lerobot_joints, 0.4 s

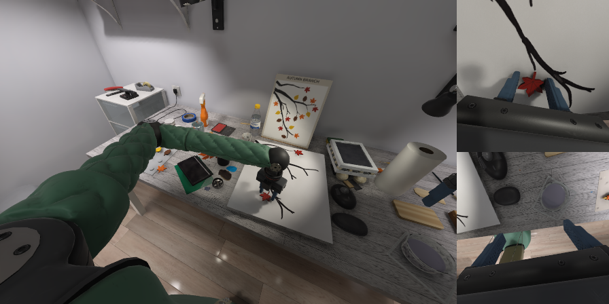R joints 125 83 -117 133 98 -93 50, 524 -424 1040, 0 0 -100, 0 -100 0, 110. L joints 72 34 -91 121 71 -88 66, 583 14 795, 0 0 -100, -36 -93 0, 49. Torso joints 630. Base. Head 21 41. Camera 140 26 1397, 70 27 -66, 35 -93 -1
{"right_j1.pos": 125.3, "right_j2.pos": 82.8, "right_j3.pos": -117.3, "right_j4.pos": 133.0, "right_j5.pos": 97.9, "right_j6.pos": -92.8, "right_j7.pos": 49.6, "right_grip.pos": 100, "left_j1.pos": 72.1, "left_j2.pos": 33.8, "left_j3.pos": -90.9, "left_j4.pos": 120.7, "left_j5.pos": 71.4, "left_j6.pos": -88.3, "left_j7.pos": 66.5, "left_grip.pos": 44, "t1.pos": 629.6, "forward.pos": 0.0, "left.pos": 0.0, "turn_left.pos": 0.0, "pan.pos": 20.8, "tilt.pos": 40.7}

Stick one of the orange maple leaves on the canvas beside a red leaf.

{"right_j1.pos": 125.3, "right_j2.pos": 82.8, "right_j3.pos": -117.3, "right_j4.pos": 133.1, "right_j5.pos": 97.8, "right_j6.pos": -92.8, "right_j7.pos": 49.6, "right_grip.pos": 100, "left_j1.pos": 74.0, "left_j2.pos": 35.5, "left_j3.pos": -89.9, "left_j4.pos": 122.6, "left_j5.pos": 73.9, "left_j6.pos": -89.2, "left_j7.pos": 69.0, "left_grip.pos": 44, "t1.pos": 629.9, "forward.pos": 0.0, "left.pos": 0.0, "turn_left.pos": 0.0, "pan.pos": 20.7, "tilt.pos": 40.7}
